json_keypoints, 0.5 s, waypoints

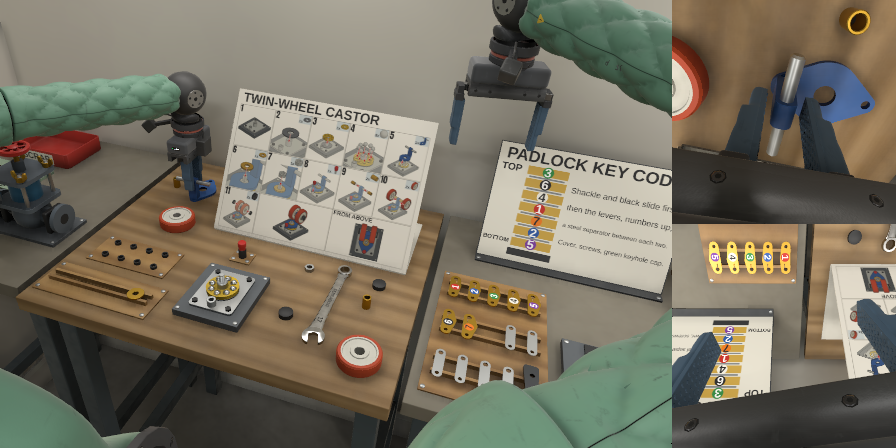R 749 -458 321, 0 0 -100, 0 100 0, 110. L 996 121 48, -1 0 -100, 98 -19 -1, 28. Base. Camera -45 -251 665, 83 3 -56, 8 -100 6
{"right": {"points": [748.7, -458.2, 441.2, 748.5, -523.1, 321.2, 748.5, -393.1, 321.3]}, "left": {"points": [996.7, 120.3, 167.6, 1019.4, 116.0, 47.5, 972.6, 125.2, 47.8]}, "base": [0.0, 0.0, 0.000]}

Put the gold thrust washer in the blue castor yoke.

{"right": {"points": [749.0, -457.9, 441.1, 748.9, -522.9, 321.1, 748.9, -392.9, 321.0]}, "left": {"points": [997.0, 120.6, 167.5, 1010.3, 118.3, 47.4, 982.2, 123.5, 47.6]}, "base": [0.0, 0.0, 0.001]}
